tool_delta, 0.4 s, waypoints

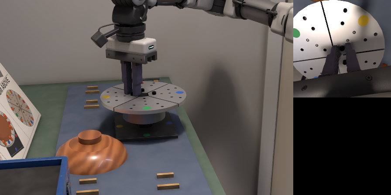R -42 337 965, 0 100 -1, -81 1 59, 15. Camera 446, -1 35 94, 100 3 0

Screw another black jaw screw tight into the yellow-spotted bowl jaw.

R500500499500499390500
